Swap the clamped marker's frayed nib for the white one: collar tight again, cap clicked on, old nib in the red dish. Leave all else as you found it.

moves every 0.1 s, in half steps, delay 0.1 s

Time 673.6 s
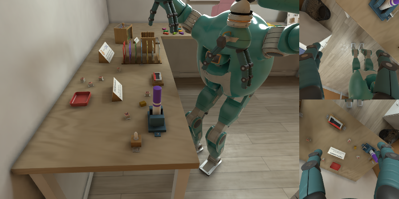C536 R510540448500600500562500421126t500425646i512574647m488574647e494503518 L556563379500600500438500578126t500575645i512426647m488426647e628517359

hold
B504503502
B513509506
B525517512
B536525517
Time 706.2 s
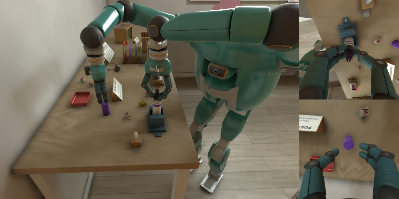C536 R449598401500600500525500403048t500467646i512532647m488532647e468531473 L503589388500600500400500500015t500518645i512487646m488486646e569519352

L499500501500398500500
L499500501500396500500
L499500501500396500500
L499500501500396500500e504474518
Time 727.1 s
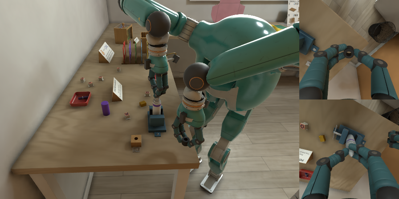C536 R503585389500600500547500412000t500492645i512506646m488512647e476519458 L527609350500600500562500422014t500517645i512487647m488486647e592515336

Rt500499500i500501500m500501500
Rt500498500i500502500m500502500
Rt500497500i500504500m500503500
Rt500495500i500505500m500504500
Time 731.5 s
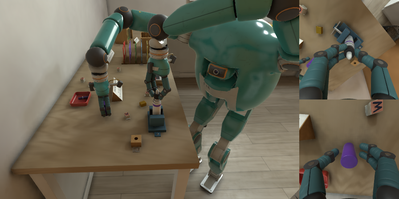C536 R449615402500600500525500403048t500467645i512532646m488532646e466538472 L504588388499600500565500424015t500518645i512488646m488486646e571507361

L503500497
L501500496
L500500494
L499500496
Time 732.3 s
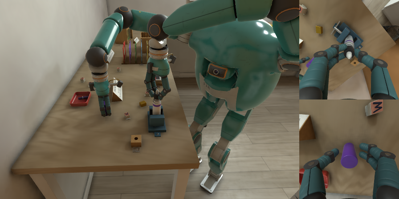C536 R450615402500600500525500403048t500467645i512532646m488532646e466538472 L504588388500600500565500424014t500518645i512487646m488486646e571507361

hold
Rt500504500i500496500m500496500
Rt500505500m500495500
Ri500496500
Rt500505500i500496500m500495500
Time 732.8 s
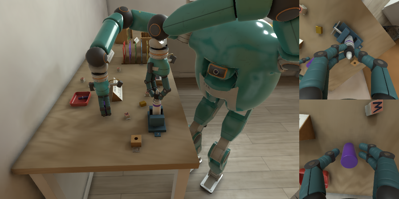C536 R449615402500600500525500403042t500470645i512529646m488529646e466538472 L504588388500600500565500424014t500518645i512487646m488486646e571507361

Rt500505500i500496500m500495500
Rt500505500i500496500
Rt500505500i500496500m500495500
Rt500505500i500496500m500495500
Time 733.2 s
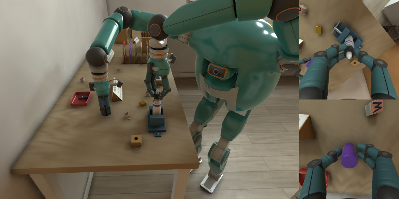C536 R449615402500600500525500403032t500476645i512525646m488524646e466538472 L504588388500600500565500424014t500518645i512487646m488486646e571507361

Rt500505500i500496500
Rt500505500i500496500m500495500
Rt500499500i500496500m500501500
Ri500496501
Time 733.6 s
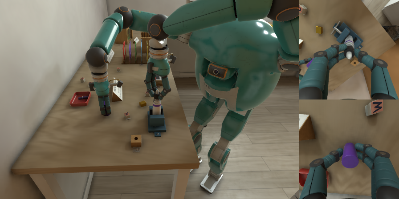C536 R449615402500600500525500403024t500479646i512521646m488521647e466538472 L504588388500600500565500424014t500518645i512487646m488486646e571507361

Ri500496501
Rt500506498i500499499m500496499
Rt500513496i500496498m500491498
Rt500511497i500497498m500492498
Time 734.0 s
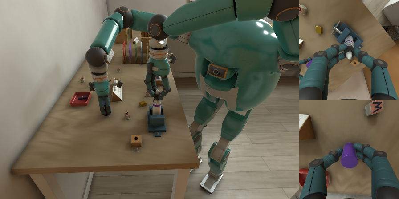C536 R449615402500600500525500403024t500479645i512519647m488521646e466538472 L504588388500600500565500424014t500518645i512487646m488486646e571507361

R500498500t500510497i500494498m500492498
R500486500t500511496i500492497m500490497 L500504500
R500470500i500491497 L500506500500504500500
R500452500m500489497 L501506499500522500500
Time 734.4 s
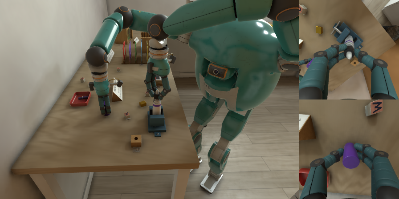C536 R449613402500600500525500403022t500481645i512519646m488521647e467537473 L504589388500600500564500423014t500518645i512487646m488486646e571508361

R500440500 L501502499500546500500
R499436499 L500502497500576500500
R499434499e507472499 L500502497500600500500
R500434500e508470500 L500502497500610500500
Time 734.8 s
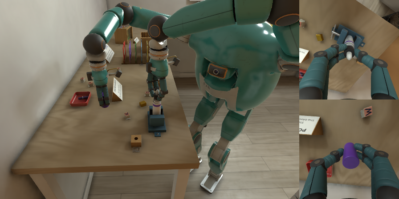C536 R449600402500600500525500403022t500481645i512519646m488520647e468532474 L504589388500600500526500403014t500518645i512487647m488486646e570512357

R500432500e508472500 L500502497499612499500
R500434500e508474497 L497502497499612499500
R499432499 L497502497500612500500
R500434497 L497502497501612501500
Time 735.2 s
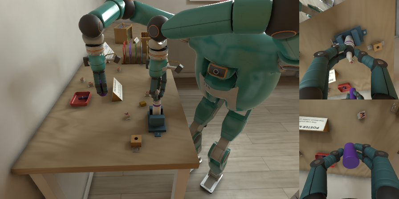C536 R449585402500600500525500403022t500481645i512519646m488520647e470526474 L504589388500600500445500416014t500518645i512487647m488486646e569517353

R500436497 L497502497500612500500
R499446499 L497502497499612501500e497516492
R497460500 L499502499499614501500
R500478500 L499502499500614500500
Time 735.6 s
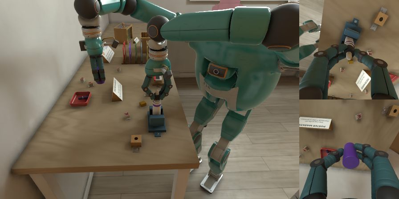C536 R450572402500600500525500403022t500481645i512519646m488520647e471522473 L503589388500600500401500486014t500518645i512487647m488486646e569522351

R500494500 L499502499500612500500
L499502499500612500500
L499502499500614500500
L499502499500612500500
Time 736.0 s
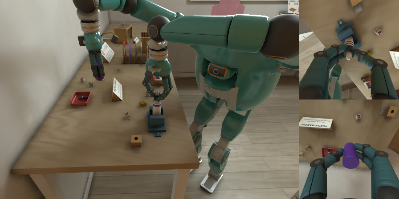C536 R450571402500600500525500403022t500481645i512519646m488520647e471522473 L503589388500600500424500565014t500518645i512487646m488486646e568527349

L499502499500612500500e497512497
L500502500500614500500
L500502500499614501500
L501502499500612500500
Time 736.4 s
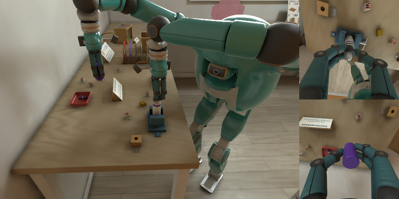C536 R449571402500600500525500403022t500481645i512519646m488520647e471522473 L503590388500600500499500600014t500518645i512487646m488486646e567531347

L501502499499612499500
L500502497499614499500
L500502497500614500500e499514496
L501502496500612500500
